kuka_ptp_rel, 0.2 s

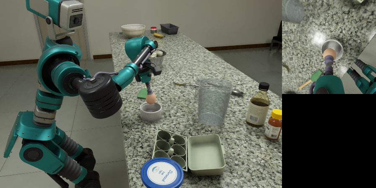R joints 134 79 -91 122 -92 99 105, 351 -293 106, 22 -14 -96, -87 -47 -13, 0. Torso joints 409. Camera 69 -1001 496, 29 84 -46, 94 -34 -2

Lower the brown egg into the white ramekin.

PTP_REL {A1 -1.22, A2 0.32, A3 -0.46, A4 0.59, A5 -1.04, A6 -1.25, A7 0.33}
